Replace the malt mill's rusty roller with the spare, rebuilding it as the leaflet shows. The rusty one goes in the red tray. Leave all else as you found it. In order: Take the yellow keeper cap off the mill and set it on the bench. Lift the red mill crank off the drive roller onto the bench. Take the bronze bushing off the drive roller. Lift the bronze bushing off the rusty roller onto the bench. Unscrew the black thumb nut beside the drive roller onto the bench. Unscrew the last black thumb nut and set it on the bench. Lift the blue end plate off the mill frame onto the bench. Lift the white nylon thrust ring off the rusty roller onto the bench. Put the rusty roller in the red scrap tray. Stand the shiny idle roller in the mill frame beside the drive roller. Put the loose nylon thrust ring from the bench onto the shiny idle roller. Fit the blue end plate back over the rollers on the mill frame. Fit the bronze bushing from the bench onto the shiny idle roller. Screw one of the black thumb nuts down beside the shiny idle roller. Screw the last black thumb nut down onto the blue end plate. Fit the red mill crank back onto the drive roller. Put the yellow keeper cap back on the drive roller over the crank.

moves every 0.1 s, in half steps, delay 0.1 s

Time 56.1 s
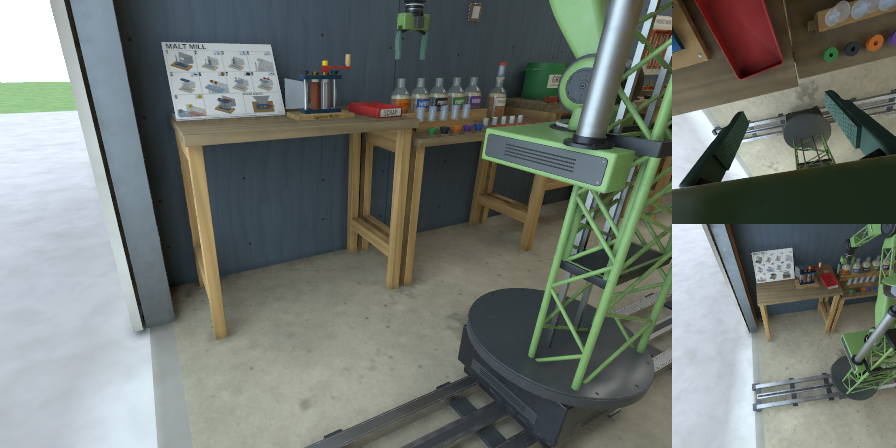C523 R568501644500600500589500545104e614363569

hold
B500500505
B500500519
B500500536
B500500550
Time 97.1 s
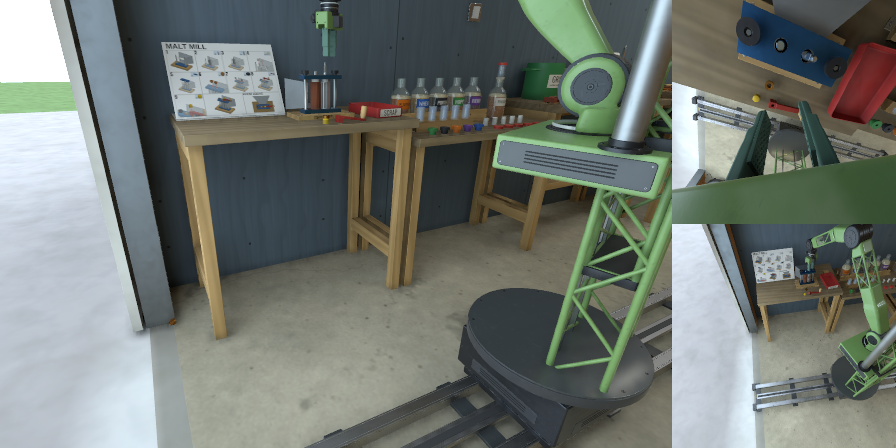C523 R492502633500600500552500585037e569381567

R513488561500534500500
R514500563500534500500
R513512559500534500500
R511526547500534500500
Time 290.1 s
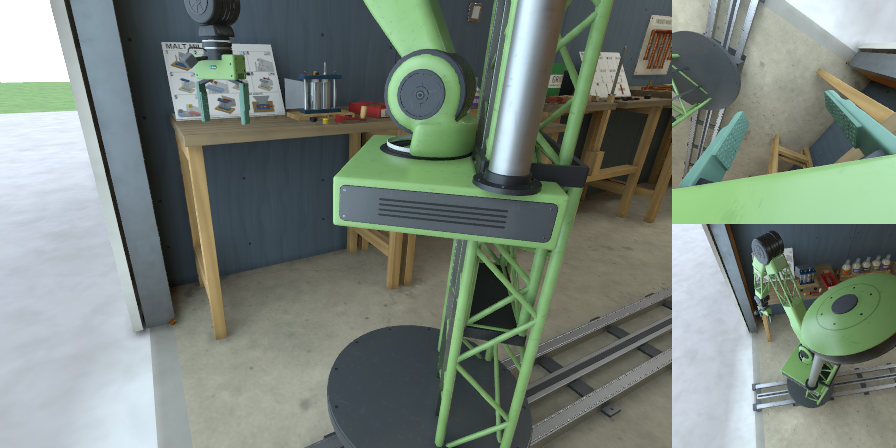C523 R430537490500600500410500543104e463364474

R500500500500578500500
R500500500500580500500
R500500500500580500500
R500500500500580500500
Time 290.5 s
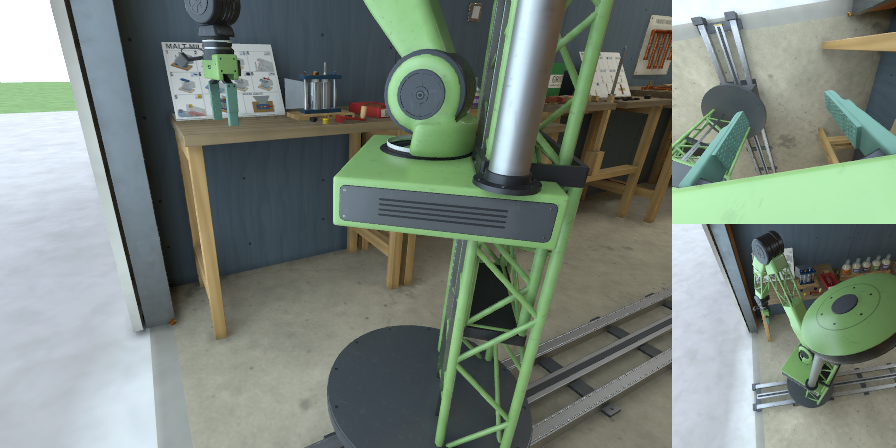C523 R430537490500600500451500587104e463364474

R496500501500572500500
R484498506500548500500
R471496513500528500500
R457494518500526500500
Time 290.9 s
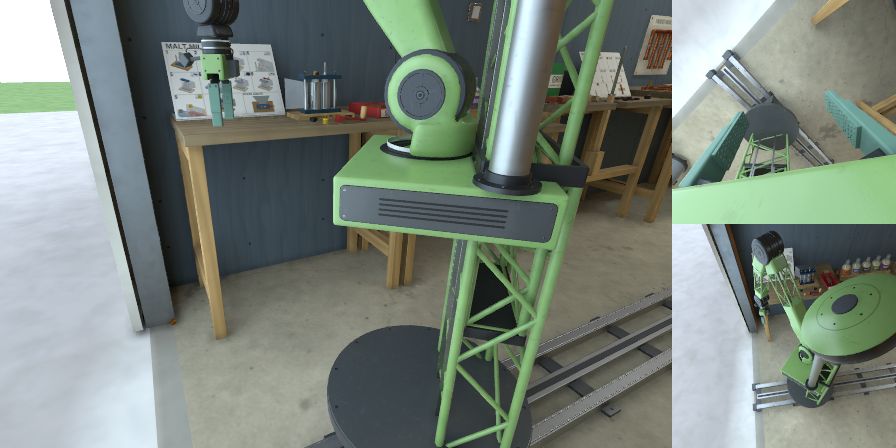C523 R429537491500600500500500600104e463364474

R447494522500530500500
R442492523500532500500
R441492525500534500500
R442492523501534501500
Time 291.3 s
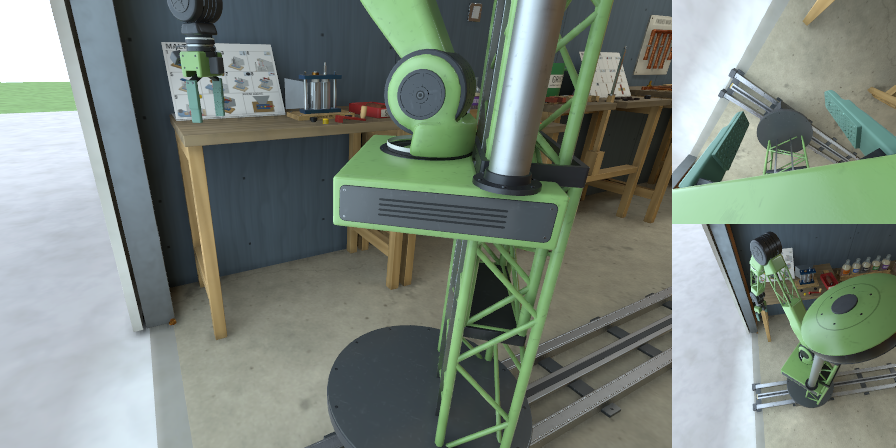C523 R418535496501600500523500597104e460366475

R444494525501534501500
R444492525500536500500
R441492525500534500500
R442494523500532500500
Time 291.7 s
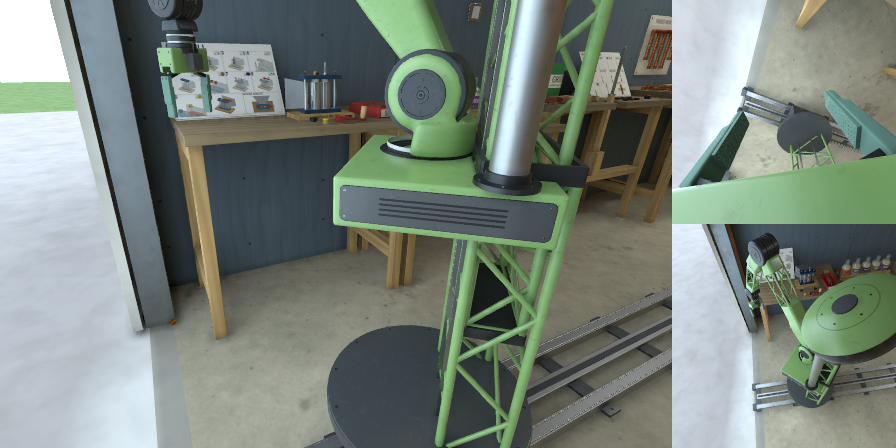C523 R405534501501600500548500588104e455369477

R450494522501530501500
R461496517501524501500
R477496508499516501500
R487498507499508501500
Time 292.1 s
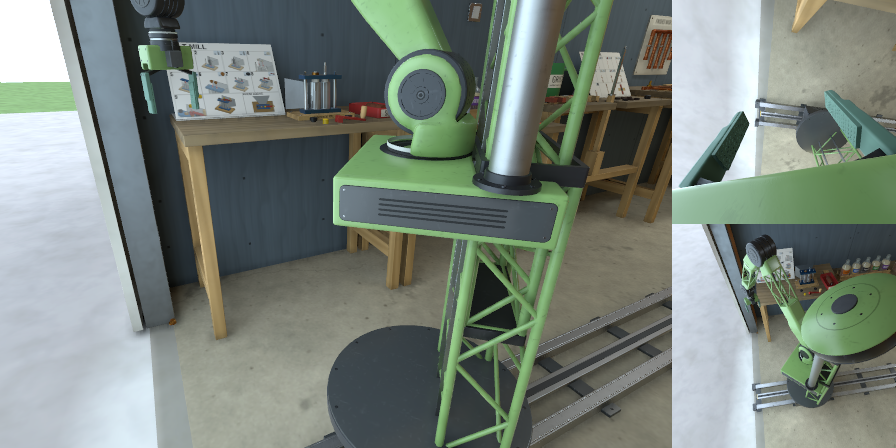C523 R394532506500600500567499575104e451372478

R496500504
R497500500
hold
hold
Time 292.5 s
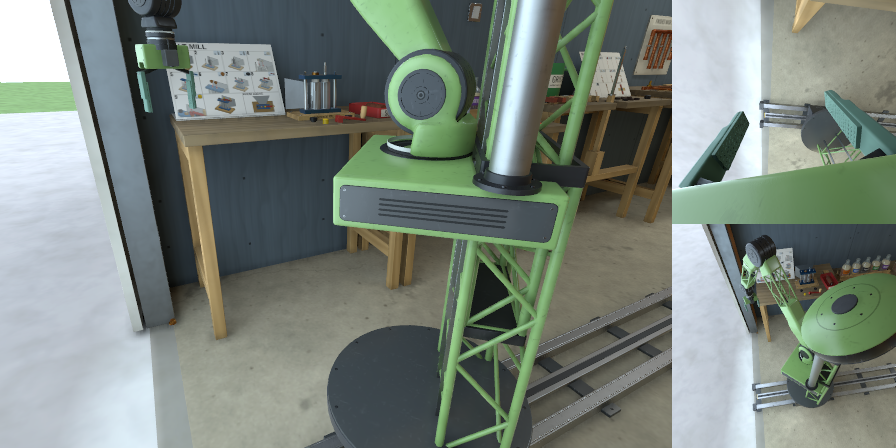C523 R392532507500600500569500572104e451373479

hold
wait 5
B501501500
B504504496
R499500499 B511510489
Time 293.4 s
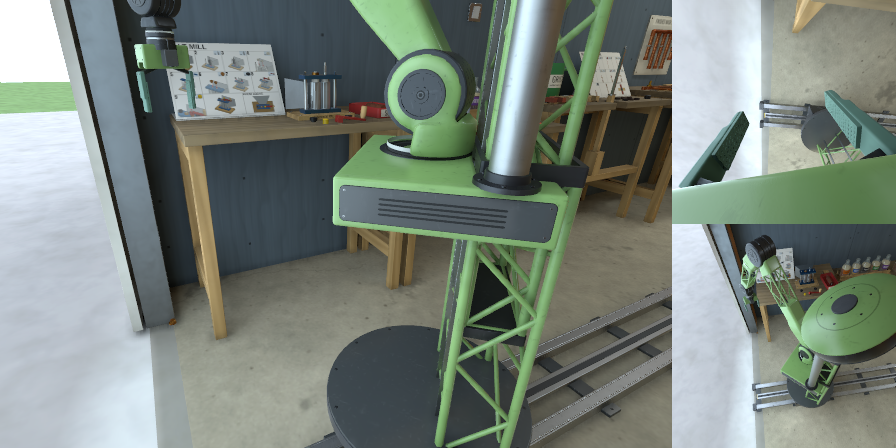C523 R392532507500600500569500572104e450373478

B518516482
B525522475
B531528469
B535535464
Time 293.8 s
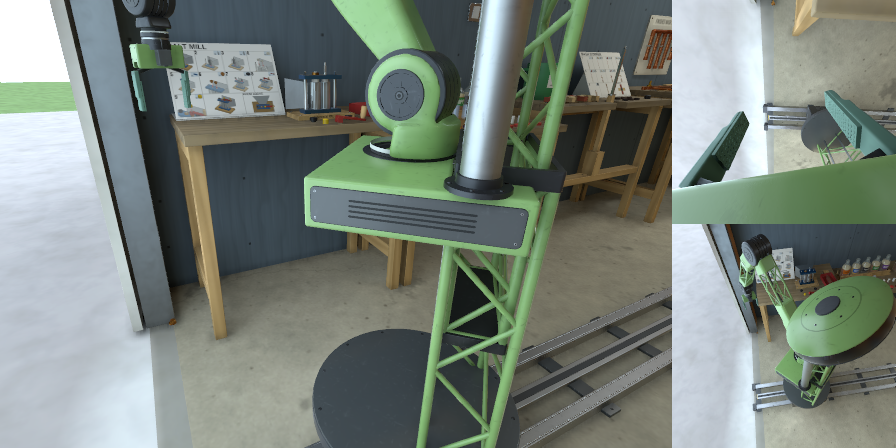C523 R386532512500600500574500568104e444373479

B538540460
B541544456
B542548453
B542551452
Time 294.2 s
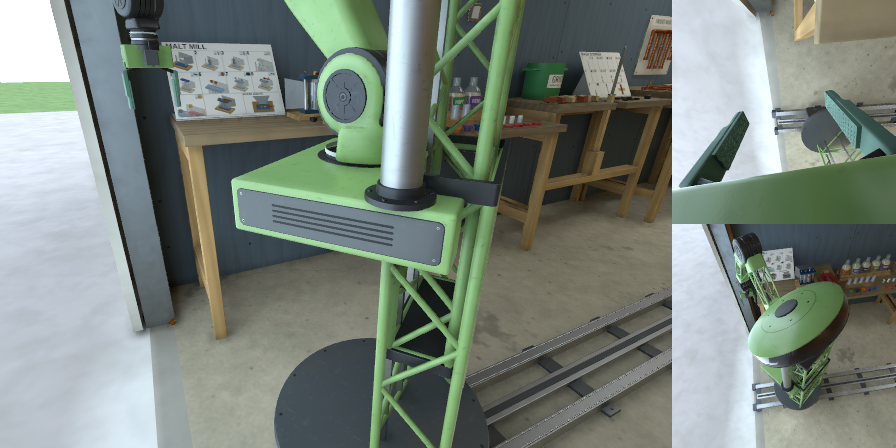C523 R376532520500600500582500558104e430373481

B540554451
B537555451
B535554453
B531553455
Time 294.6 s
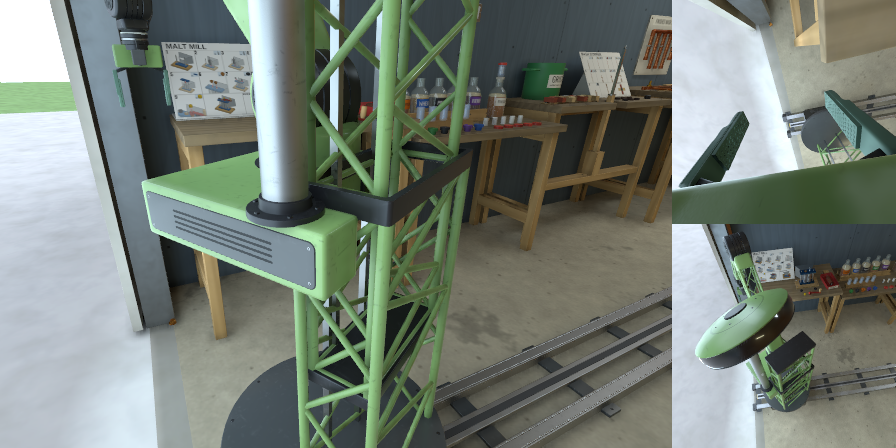C523 R366532527500600500589500545104e414373481

B526551458
B523546462
B519540466
B514534472
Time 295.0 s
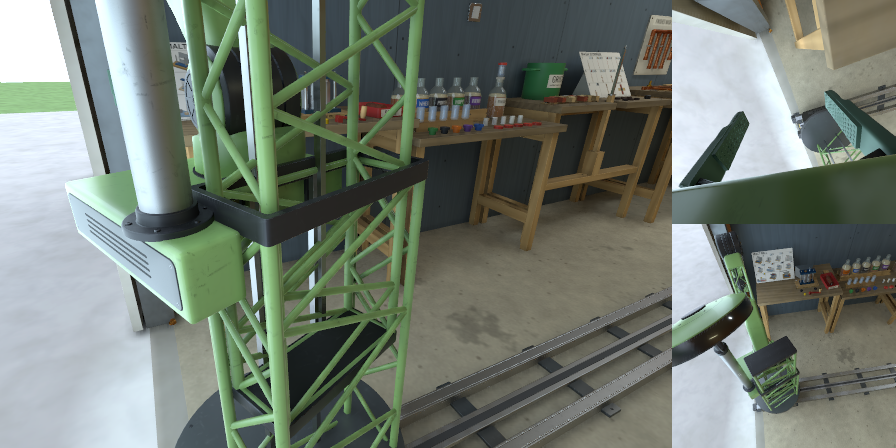C523 R361532532500600500594500533104e402373480

B510527479
B506518485
B504510491
hold
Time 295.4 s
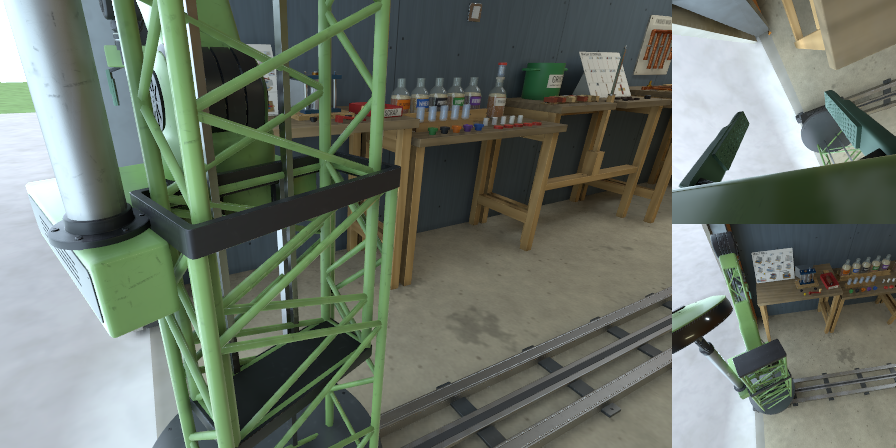C523 R360532533500600500596500527104e396373479

hold
hold
hold
hold
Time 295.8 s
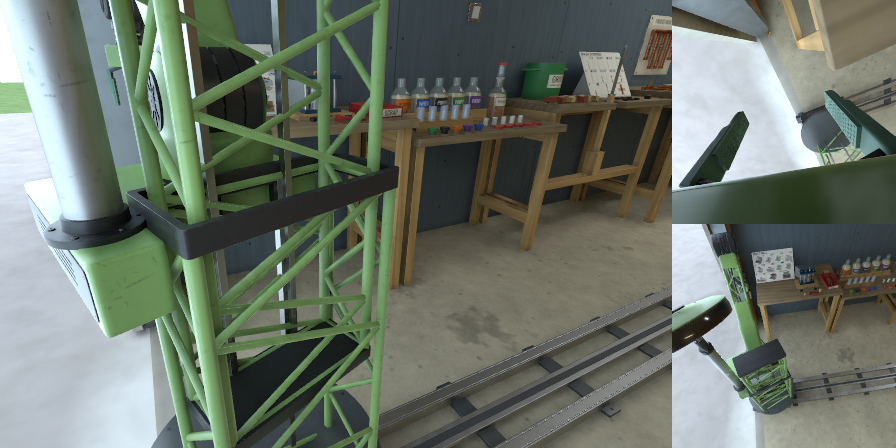C523 R360532533500600500596500527104e396373479

hold
R501508486500492500489
R501516472500482500470
R502524458500474500500
R502530449500468500462
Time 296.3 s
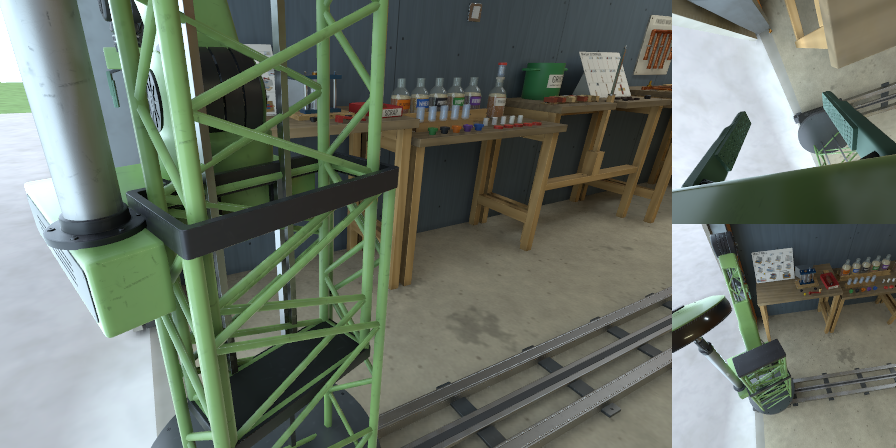C523 R360534530500600500594500533092e395373479

R501538445503466500500
R499548449504466502486
R495570472510476507500
R489592497517488512500
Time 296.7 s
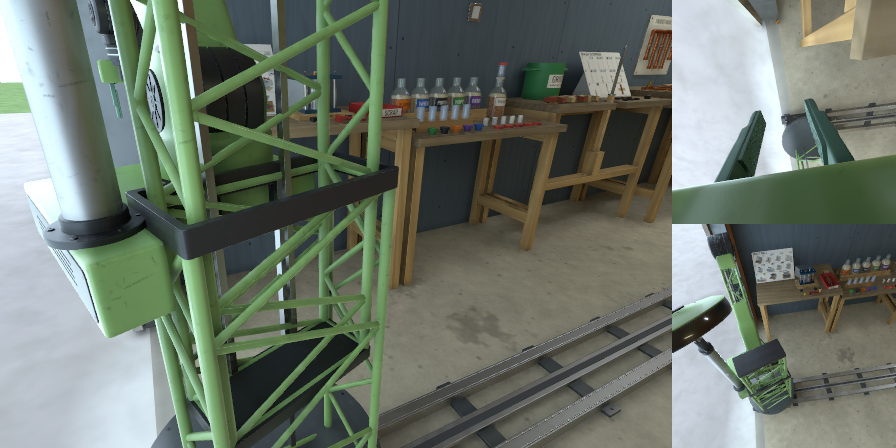C523 R360542519499600502583500556050e390374478

R485602511519496515500
R484602518521500516500
R486600521522500518500
R485600519523500517500
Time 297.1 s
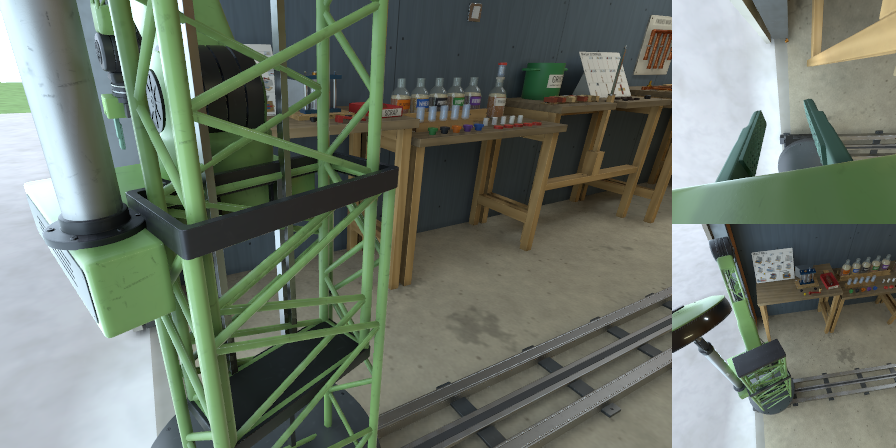C523 R357564520488598515580500560050e379389491

R485598519523500517500
R486596521522500518500
R488592519521502516500
R487588518519502515500
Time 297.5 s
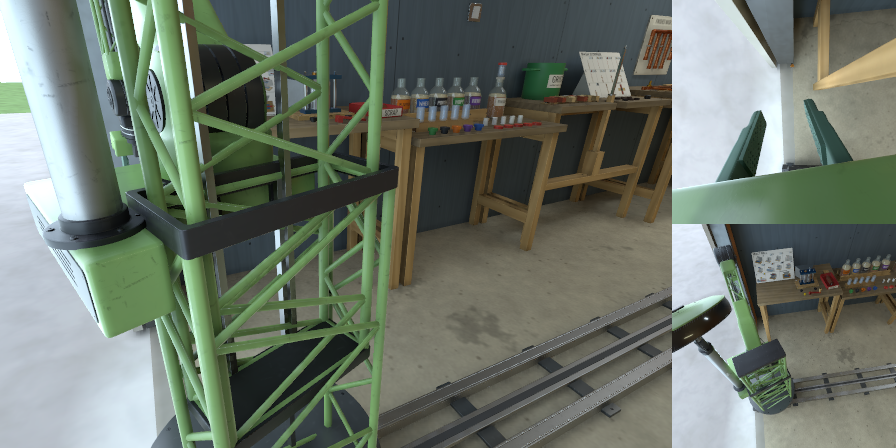C523 R354586524476592531579500561050e367412508

R488590517518500513500
R489594515517500512500
R491598514512500510500
R493602510508500506500
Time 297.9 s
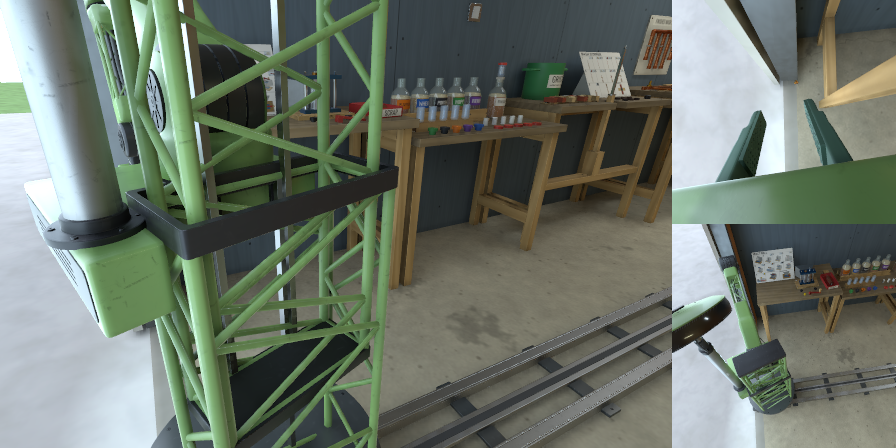C523 R351606527468584543580500561050e356440521

R495604507
R496604504
R498604504
R497604506
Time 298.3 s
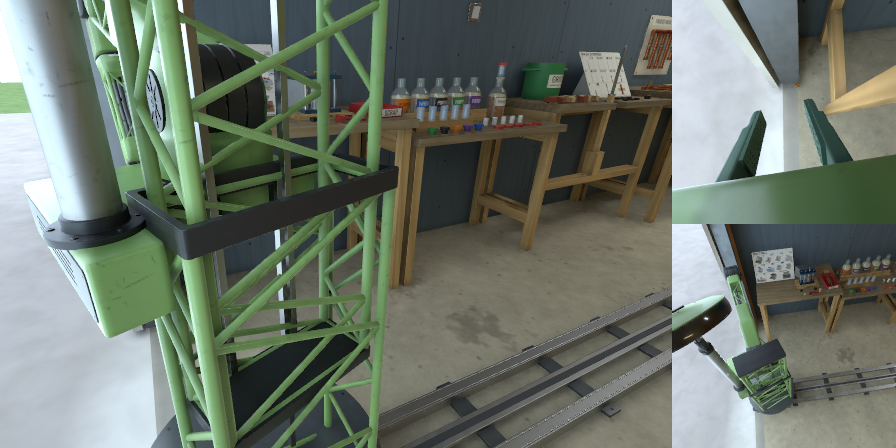C523 R350629529466582546580500561050e350467529

R497604506
R497604506
R496604504
R497604503
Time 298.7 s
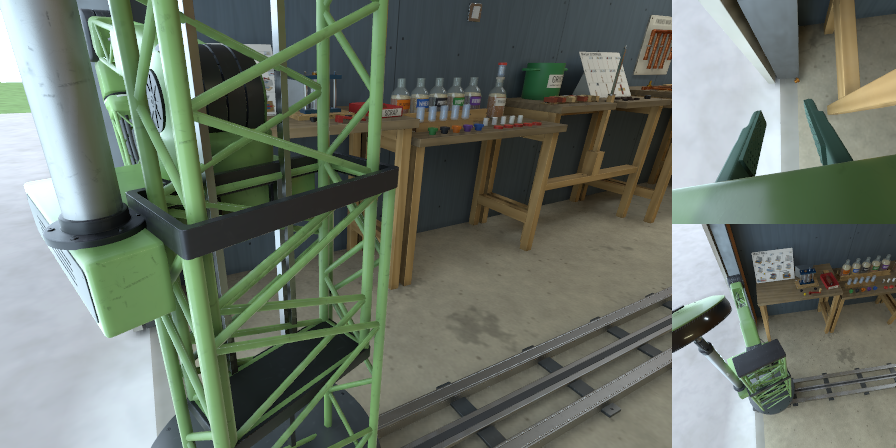C523 R349653530466582546580500561050e347492533

R497604503
R498602504
R497602506
R496604504
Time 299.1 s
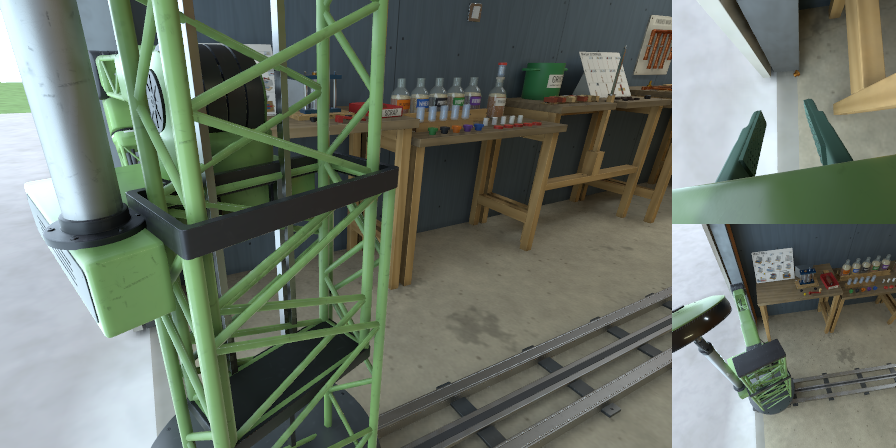C523 R348676531466582546580500561050e346515534

R497602503
R498600504
R498586504
R499562501
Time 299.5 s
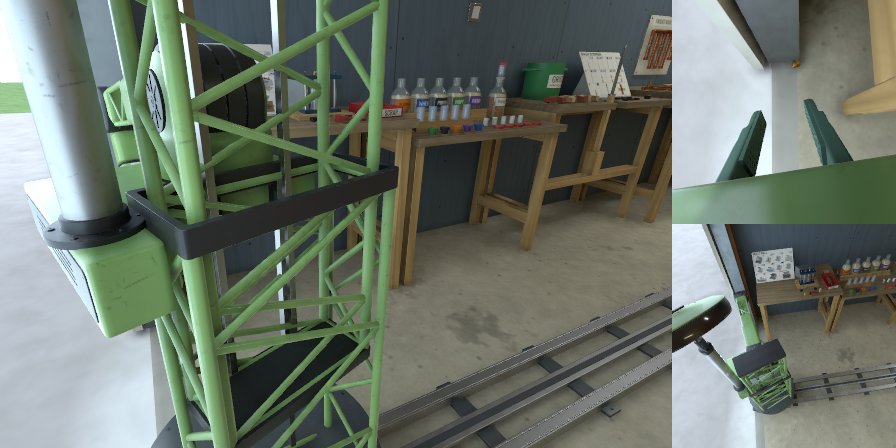C523 R348699532466582546580500561050e347537533

R499536501
R499520501
R500508500
hold
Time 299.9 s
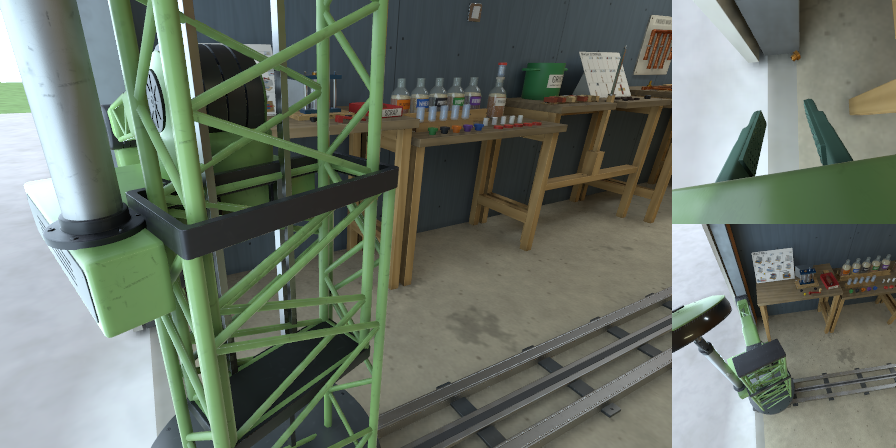C523 R347709533465582546580500561050e348547532

hold
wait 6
R501500501
hold
hold
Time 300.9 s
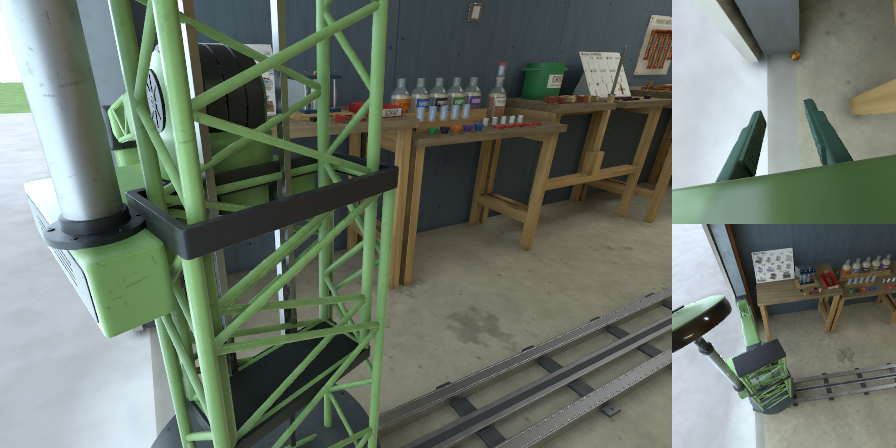C523 R348709533466582546580500561050e348547532

hold
R494516517500498497497
R487534533502494496495
R484548547502490493500
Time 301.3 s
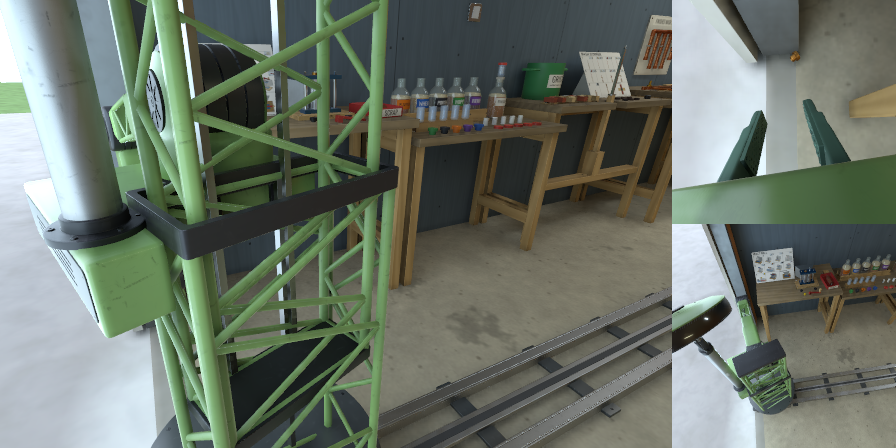C523 R347712535466582546579498562045e349547532

R482554554502490493500
R479556557502490493500
R481554559502488490495
R481554559502488490500
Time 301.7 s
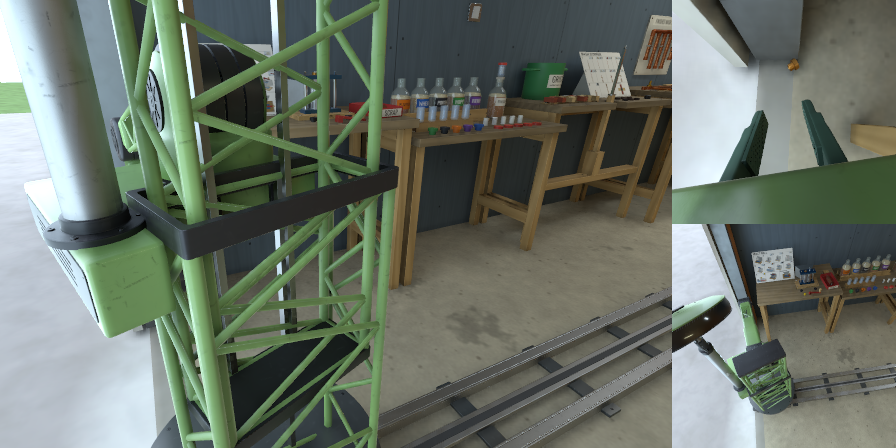C523 R342724548467584544573493568043e353555533

R479554557503490492500
R481554556503490492497
R482554554502490490496
R484542545502492493500
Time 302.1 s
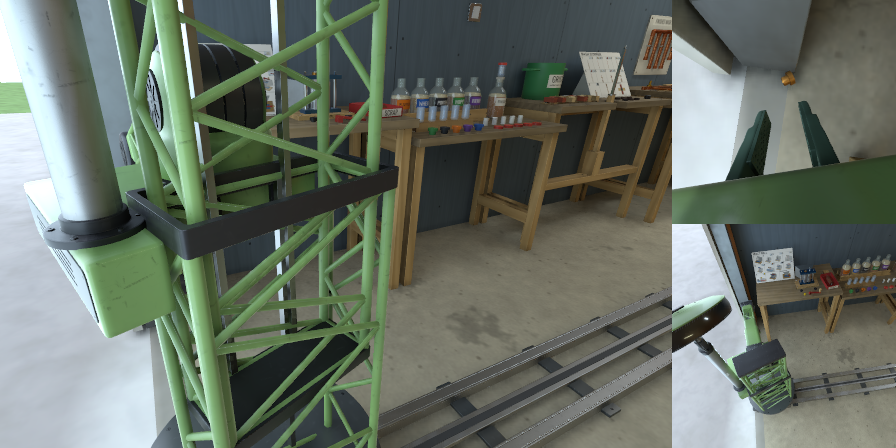C523 R338736560469585543567487573036e357565533

R489530532502494496500
R494516520501496499500
R498510507
hold
